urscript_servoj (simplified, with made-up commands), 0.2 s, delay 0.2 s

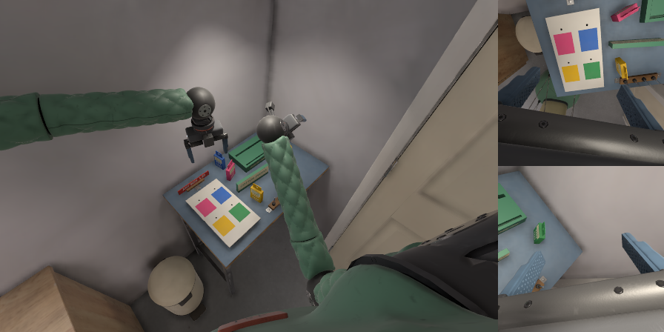R joints 8 6 3 121 -37 -90 -18, 698 -443 1117, 46 -68 -57, -16 -69 70, 110. L joints 86 17 -103 99 83 -77 84, 700 -116 1108, 0 0 -100, 0 -100 0, 110. Torso joints 938. Base. Head -23 49. Camera 137 -32 1693, 60 -25 -76, -39 -92 0
right: servoj([0.1328, 0.0998, 0.0520, 2.1067, -0.6396, -1.5632, -0.3063])
right: rq_move(0)
left: servoj([1.4938, 0.2907, -1.7914, 1.7258, 1.4512, -1.3444, 1.4576])
left: rq_move(0)
set_torso([0.938])
set_base([0.000, 0.000, 0.0000])
set_head([-0.3960, 0.8581])

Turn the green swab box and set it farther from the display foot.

right: servoj([0.2116, 0.0500, 0.1551, 1.9825, -0.5031, -1.6237, -0.3015])
right: rq_move(105)
left: servoj([1.4932, 0.2907, -1.7914, 1.7239, 1.4515, -1.3442, 1.4558])
set_base([0.000, 0.000, -0.0004])
